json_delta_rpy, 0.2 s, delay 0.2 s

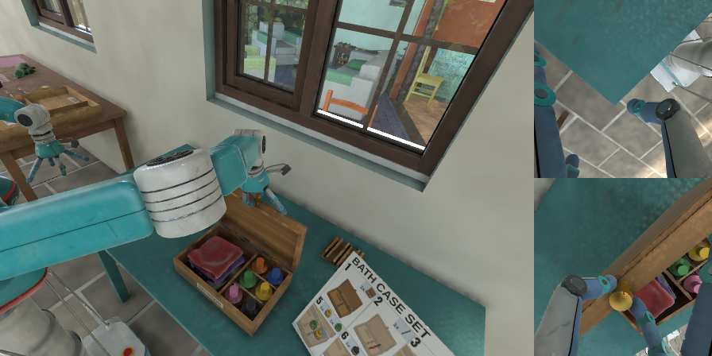R 577 -381 294, 25 0 -97, -97 1 -25, 22, tips 0 -18 123, 96 0 109, 0 18 123, -97 0 108. L 326 337 158, 0 -13 -99, 0 -99 13, 84, tips 0 15 123, 94 0 111, 0 -83 118, -96 0 108. Base. Camera 109 -699 811, 67 42 -61, 59 -80 10

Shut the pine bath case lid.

{"right": {"position": {"x": -18.5, "y": 0.1, "z": -3.6}, "rotation": {"roll": 0.2, "pitch": -2.2, "yaw": 0.0}}, "left": {"grip": 0.66}}
